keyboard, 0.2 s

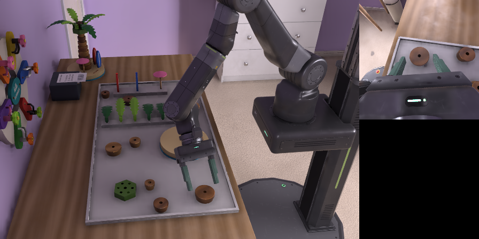R 83 792 811, 26 72 -65, -93 0 -37, 73. Base. Camera 838, 1 57 82, 100 -2 0

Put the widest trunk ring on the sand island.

> d4 f11 s10
